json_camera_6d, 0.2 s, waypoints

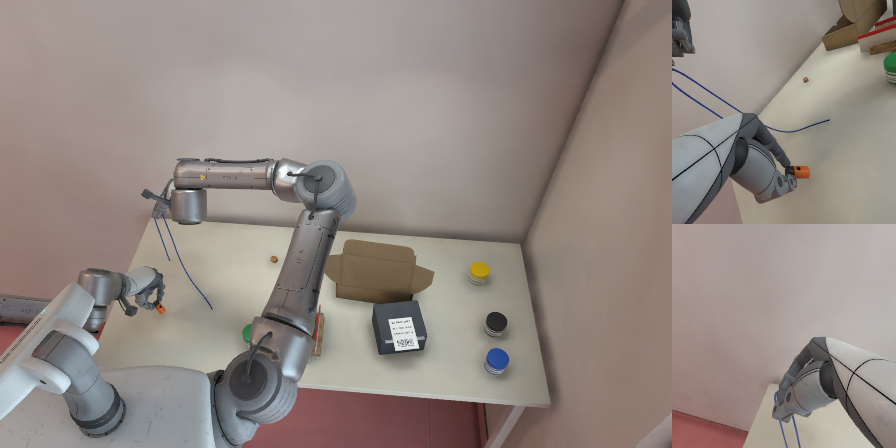R -454 -38 1402, -65 44 62, 12 -75 65, 0, tips 19 44 122, 20 56 123, 7 48 67, -11 47 60. L -475 202 1451, -2 63 78, -49 67 -55, 5, tips 16 -34 134, 17 -63 136, 7 -48 72, -11 -44 64. Base. Camera 2061, 2 -68 -74
{"right": {"position": [-0.454, -0.038, 1.402], "rotation": [-0.749, -0.501, -0.434, 0.122, -0.748, 0.653], "gripper": 0.000, "thumb": [0.019, 0.044, 0.122], "index": [0.020, 0.056, 0.123], "middle": [0.007, 0.048, 0.067], "ring": [-0.011, 0.047, 0.060]}, "left": {"position": [-0.475, 0.202, 1.451], "rotation": [0.871, 0.391, -0.296, -0.491, 0.674, -0.552], "gripper": 0.005, "thumb": [0.016, -0.034, 0.134], "index": [0.017, -0.063, 0.136], "middle": [0.007, -0.048, 0.072], "ring": [-0.011, -0.044, 0.064]}, "base": [0.000, 0.000, 0.000]}

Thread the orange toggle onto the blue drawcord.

{"right": {"position": [-0.454, -0.038, 1.403], "rotation": [-0.749, -0.501, -0.433, 0.122, -0.748, 0.653], "gripper": 0.000, "thumb": [0.020, 0.051, 0.119], "index": [0.021, 0.051, 0.120], "middle": [0.007, 0.048, 0.067], "ring": [-0.011, 0.047, 0.060]}, "left": {"position": [-0.499, 0.186, 1.473], "rotation": [0.920, 0.175, -0.350, -0.363, 0.716, -0.596], "gripper": 0.000, "thumb": [0.016, -0.041, 0.132], "index": [0.018, -0.056, 0.134], "middle": [0.007, -0.048, 0.072], "ring": [-0.011, -0.044, 0.064]}, "base": [0.000, 0.000, 0.000]}
